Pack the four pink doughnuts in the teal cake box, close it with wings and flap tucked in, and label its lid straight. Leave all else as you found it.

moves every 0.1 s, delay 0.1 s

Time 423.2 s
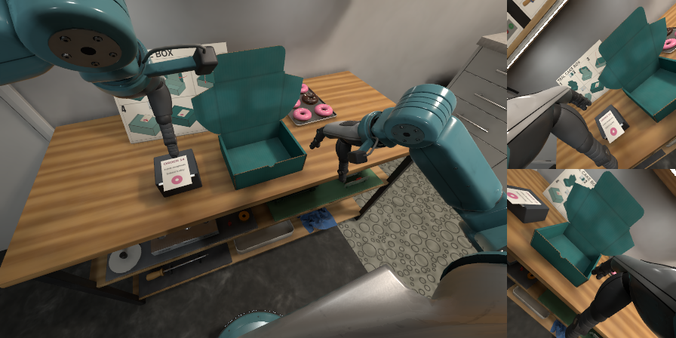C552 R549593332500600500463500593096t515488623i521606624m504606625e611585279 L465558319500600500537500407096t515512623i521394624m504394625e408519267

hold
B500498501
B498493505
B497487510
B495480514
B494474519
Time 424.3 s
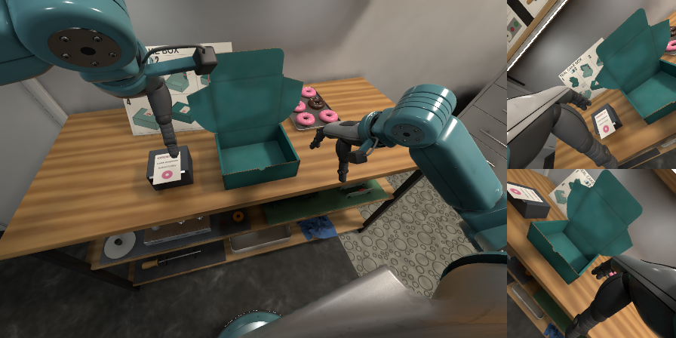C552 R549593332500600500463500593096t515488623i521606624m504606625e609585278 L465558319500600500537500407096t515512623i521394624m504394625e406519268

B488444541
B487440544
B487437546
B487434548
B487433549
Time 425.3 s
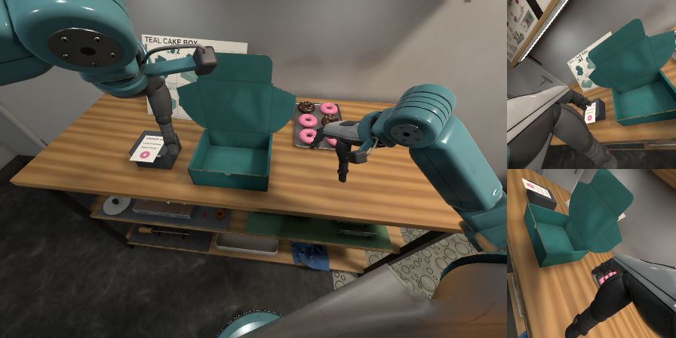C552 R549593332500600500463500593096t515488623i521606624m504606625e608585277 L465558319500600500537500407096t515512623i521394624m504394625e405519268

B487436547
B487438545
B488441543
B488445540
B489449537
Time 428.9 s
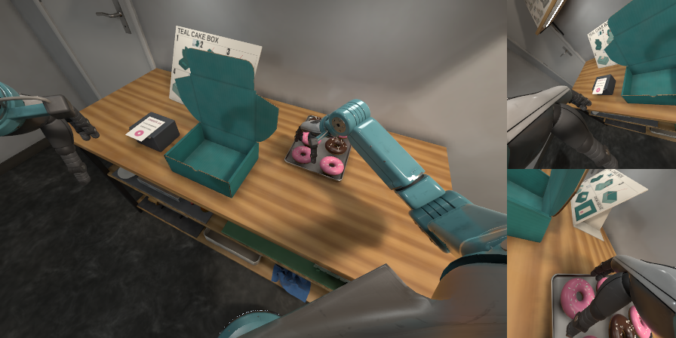C552 R548622370500600500467500594094t515492624i521601625m504601625e596590290 L428566311500600500537500407096t515512623i521394624m504394625e381528241

R500517501
R500516501t500504500i500494500m500495500
R500509500t500504500i500494500m500495500
R500504500t500504500i500494500m500495500
R500501500t500504500i500494500m500495500
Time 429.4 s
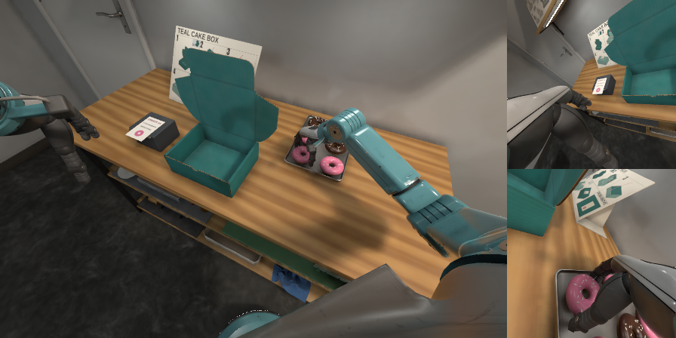C552 R548628371500600500467500594079t515499625i521592625m504594625e595592289 L428566311500600500537500407096t515512623i521394624m504394625e381528241

Rt500504500i500494500m500495500
Rt500499500i500499500m500495500
Rm500495500
Rm500495500
Rm500495500
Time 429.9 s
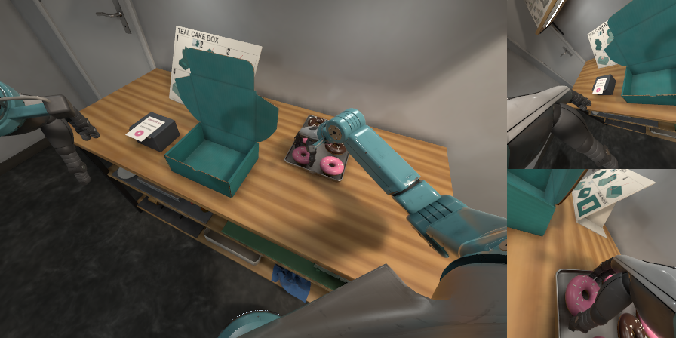C552 R548628371500600500467500594074t515498624i521589625m504585625e595592289 L428566312500600500537500407096t515512623i521394624m504394625e382528241

Rm500499500
Rt500505501i500496501
Rt500509501i500493501m500499500
Rt500510501i500493500m500497500
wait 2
Rt500509500m500497499
R500498500i500495500
R500489500
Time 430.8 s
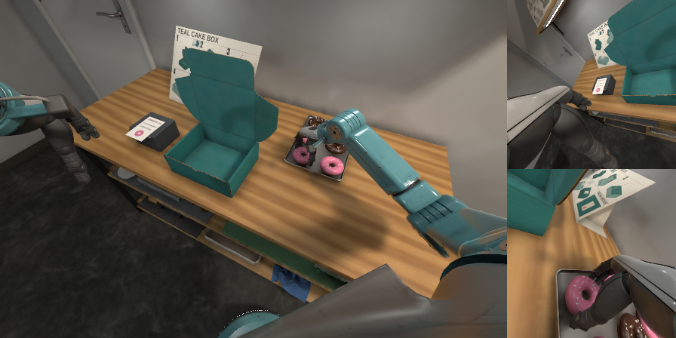C552 R548628371500600500467500594068t515501625i521586625m504584625e595592289 L428566311500600500537500407096t515512623i521394624m504394625e382528241

R500478500
R498467497t500509501i500493500m500496500
R494461490500499500500
R486466477500496500500
R480477464500495500500
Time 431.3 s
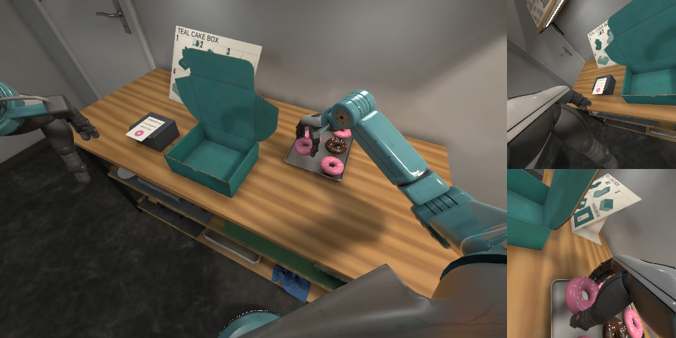C552 R546612367500600501466499594066t515503625i521585625m504583625e597589291 L428566311500600500537500407096t515512623i521394624m504394625e382528241

R475485456499494500500
R473489454499493500500
R469491455499493500500
R465491459499493500500
R457492474499492500500
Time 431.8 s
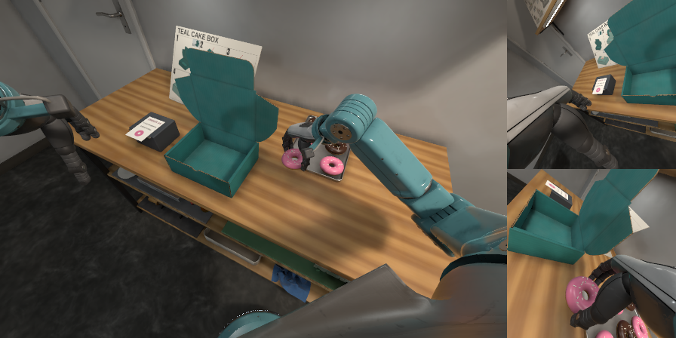C552 R531605344500600501455500589064t515503625i521584625m504582625e597591289 L428566312500600500537500407096t515512623i521394624m504394625e381528241

R451494491499492500500
R450497509499493500500
R452499523500494501500
R454500531500495501500
R456501534500496500500
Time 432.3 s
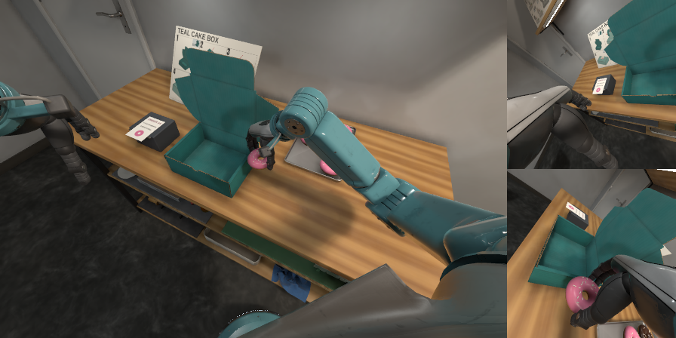C552 R506603346500600500444501583064t515504625i521583625m504582625e578593299 L428566312500600500537500407096t515512623i521394624m504394625e382528241

R458501533501496500500
R460501531501496501500
R469500525501497501500
R479500517501498501500
R490501509
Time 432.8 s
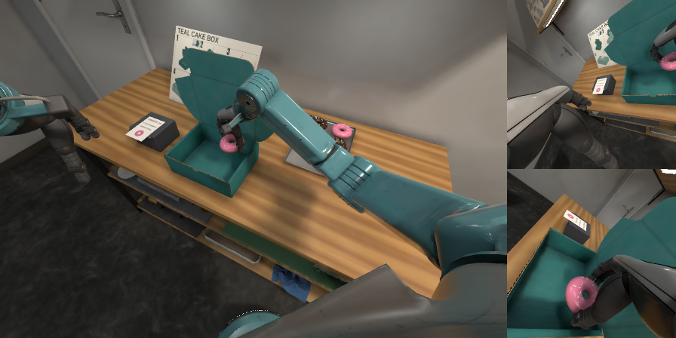C552 R486603362501600500439501579063t515504625i521583625m504582625e558586308 L428566311500600500537500407096t515512623i521394624m504394625e382528241

hold
hold
hold
R500508502
R501516504
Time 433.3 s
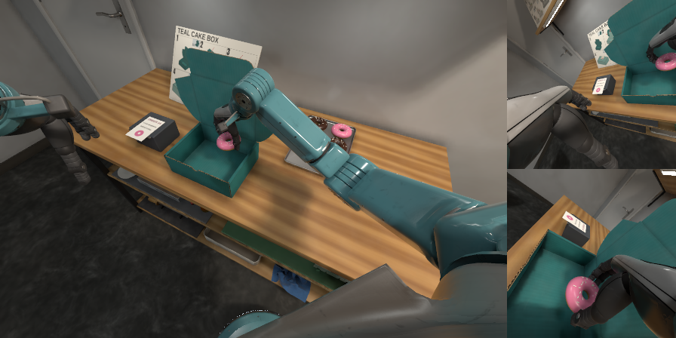C552 R484603363500600500438500579063t515505625i521583625m504582625e555585309 L428566312500600500537500407096t515512623i521394624m504394625e382528241

R502524505
R502529506
R502532506
R502530506
R502525504
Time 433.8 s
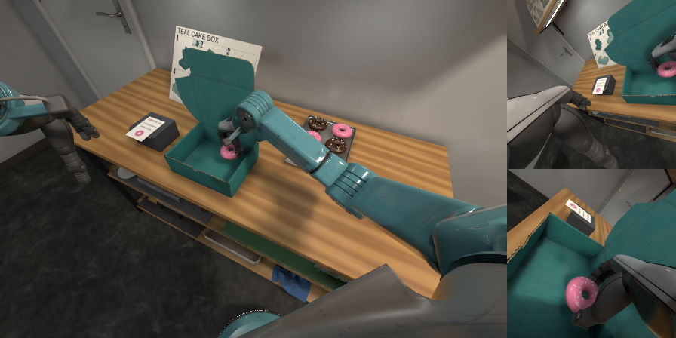C552 R485618366500600500439500579063t515505625i521583625m504582625e556589306 L428566311500600500537500407096t515512623i521394624m504394625e382528241

R501521501
R500517500
R500514500
R500508500
R500503500
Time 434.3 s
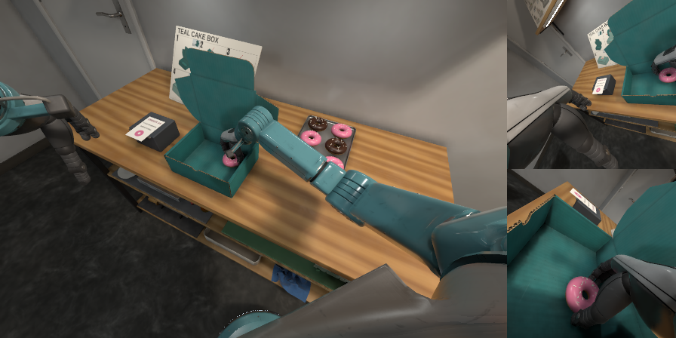C552 R486628367500600500439500579063t515505625i521583626m504582625e557591304 L428566311500600500537500407096t515512623i521394624m504394625e382528241

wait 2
R500500500t500503500i500497500
R500499500t501500500i500500501m500500501
Rt500499500i500501500m500501500
Rt500498500i500502500m500502500
Rt500498500i500502499m500503499
Rt500497501i500503500m500503500
Rt500491500i500512500m500512500
